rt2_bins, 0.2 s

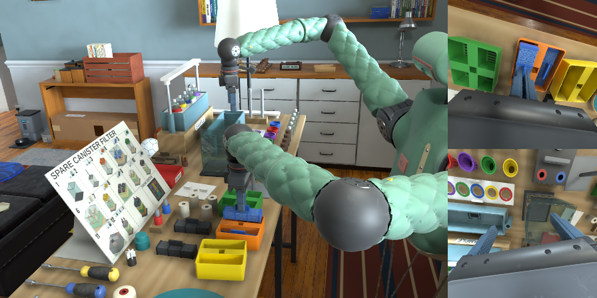R 640 -476 247, 0 0 -100, 0 100 0, 110. L 663 26 92, 0 0 -100, 33 94 0, 4. Base. Camera 755 1066 717, -4 -92 -39, -100 7 -5

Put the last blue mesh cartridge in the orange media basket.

0 128 128 128 128 128 128 0 128 128 115 128 128 128 255 128 128 128
